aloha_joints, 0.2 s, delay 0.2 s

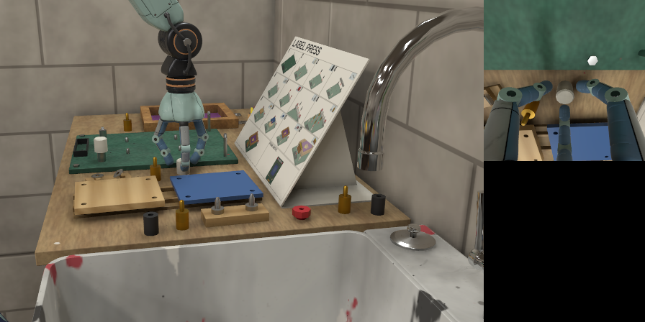R joints -20 28 110 -4 35 42, 419 165 28, -1 0 -100, 95 -30 -1, 42, tips 0 -29 147, 26 14 146, -25 15 146. Torso joints 268. Base. Camera 543 -974 391, 0 95 -30, 100 0 1
[-0.355, 0.492, 1.914, -0.077, 0.605, 0.724, 0.30, 0.000, -0.029, 0.147, 0.026, 0.014, 0.146, -0.025, 0.015, 0.146, 0.268, 0.000, 0.000, 0.000]

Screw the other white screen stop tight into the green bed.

[-0.356, 0.504, 1.914, -0.085, 0.592, 0.733, 0.29, 0.000, -0.027, 0.147, 0.023, 0.013, 0.146, -0.024, 0.014, 0.146, 0.268, 0.000, 0.000, 0.000]
